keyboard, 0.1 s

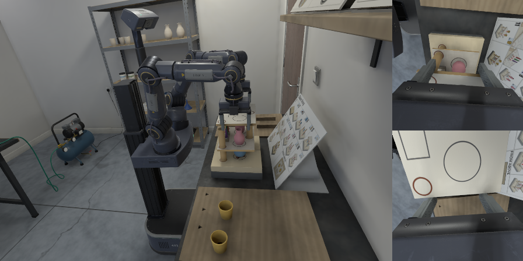R 112 395 785, 2 100 8, 97 0 -22, 90. L 165 397 1019, -3 100 -7, 97 1 -22, 91. Base. Camera 644, -5 45 89, 99 12 0

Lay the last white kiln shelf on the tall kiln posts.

R> a2 f4 w1 x1 L> a1 f5 x1
